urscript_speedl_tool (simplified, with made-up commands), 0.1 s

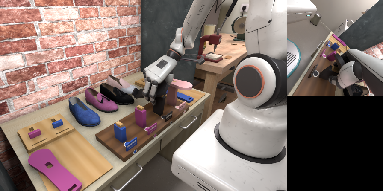R 58 388 681, -10 98 14, -78 1 -63, 20, tips 25 46 178, 31 90 179, 6 84 177, -14 61 79, -31 59 72. Base. Camera 495, 0 48 88, 100 0 0

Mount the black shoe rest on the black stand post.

speedl(in_tool([-0.003, -0.006, -0.005, 0.00, 0.00, 0.00]), a=5)
rq_move(249)
set_thumb([0.000, 0.000, 0.000])
set_index([0.000, 0.000, 0.000])
set_middle([0.000, 0.000, 0.000])
set_ring([0.000, 0.000, 0.000])
set_little([0.000, 0.000, 0.000])
set_base([0.000, 0.000, 0.00])
